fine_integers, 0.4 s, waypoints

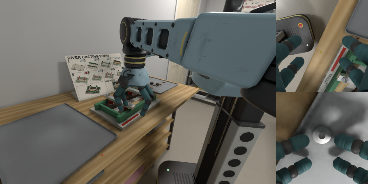R 508 -501 4, 0 0 -100, -2 -100 0, 28, tips 19 -22 110, 19 22 109, -19 22 109, -19 -22 109. L 394 237 172, 0 0 -100, 98 -22 0, 56, tips 19 36 131, 19 -36 131, -19 -36 131, -19 36 131. Base. Camera 351 587 376, 8 -92 -39, -99 -10 4
50843,-50130,449,31414,-283,-57,2828,1860,-2225,10956,1857,2223,10926,-1857,2249,10942,-1857,-2216,10946,39356,23664,17163,-24528,-19610,8,5552,1852,3554,13072,1857,-3618,13070,-1857,-3600,13083,-1857,3561,13076,0,0,0

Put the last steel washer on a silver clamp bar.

50738,-50109,-460,31415,-306,-36,2833,1859,-2230,10950,1857,2231,10916,-1857,2215,10968,-1857,-2238,10973,39340,23727,17148,-24541,-19625,88,5682,1852,3559,13068,1857,-3653,13073,-1857,-3633,13085,-1857,3594,13078,12,-7,3
